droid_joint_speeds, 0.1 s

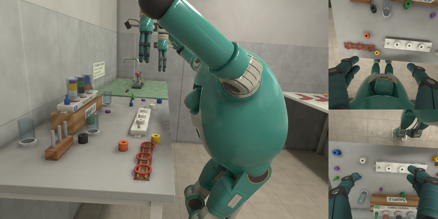R joints 71 100 -8 130 -53 111 148, 292 -311 284, 0 0 -100, -7 100 0, 109, tips 0 -64 146, 12 62 147, -12 62 147. L joints 137 47 -69 98 -56 102 -2, 368 8 346, 0 0 -100, 0 -100 0, 108, tips 0 64 146, 12 -62 147, -12 -62 147. Torso joints 431. Base. Camera 329 873 386, -6 -96 -28, -100 4 7

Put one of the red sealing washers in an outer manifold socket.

[0.92, -0.62, -1.01, 0.35, -0.15, -0.25, 0.22, 0.26, 0.000, 0.016, 0.003, 0.000, -0.041, 0.003, 0.000, -0.041, 0.003, -0.28, 0.58, 0.04, 0.72, -0.02, -0.15, 0.02, 0.26, 0.000, -0.018, 0.000, 0.000, 0.039, -0.001, 0.000, 0.039, -0.001, 0.006, 0.000, 0.000, 0.00]
